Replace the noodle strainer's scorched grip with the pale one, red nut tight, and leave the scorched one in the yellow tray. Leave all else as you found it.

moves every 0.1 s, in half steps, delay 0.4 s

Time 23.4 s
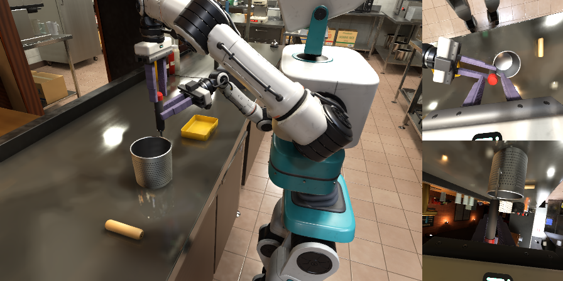C532 R461604452427524436566500425026e563638514 L462589453500600500463500407046e499525388

L498502499500452500500
L498502499500442500500e512488507
L498502499500444500500
L498502499500464500500
hold
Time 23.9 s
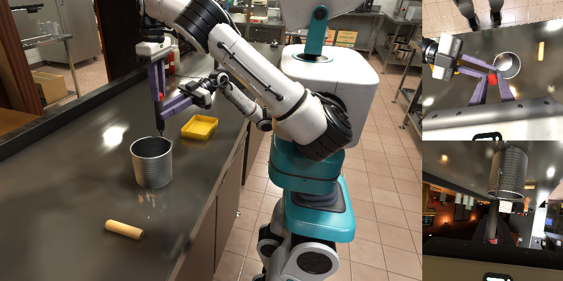C532 R461604452427524436566500425026e563638514 L462589453500600500475500403028e499524388

hold
L498502499500456500500
L498502499500410500500
L498502499500394500500e506492501
L499502497500392500500e499500497
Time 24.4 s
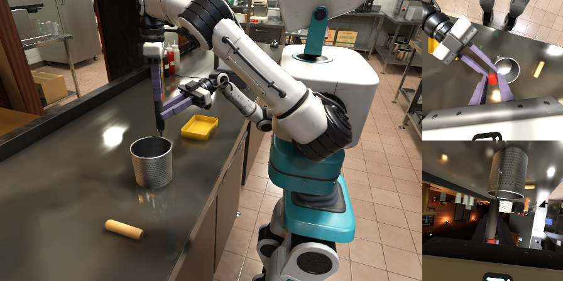C532 R461604452427524436566500425026e563638514 L462589453500600500508500400028e501523389

L499502497500392500500
L499502497500392500500e501498498
L499502497500392500500
L500502496500392500500e498498499
R499518502 L502502496500392500500e495502497
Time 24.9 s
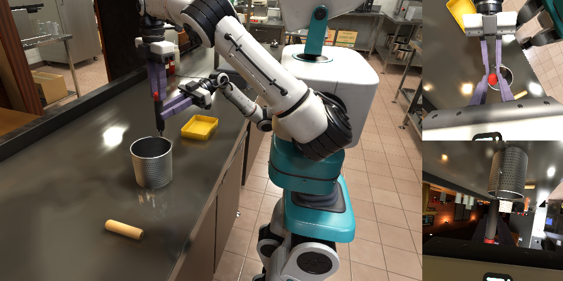C532 R461604452427524436566500425026e563638514 L462589454500600500579500439028e502522390

L500502496501392498500
L500502496499392497500e496502498
L501502498499392497500
L502502496499392497500e498502499
L504502497501392498500
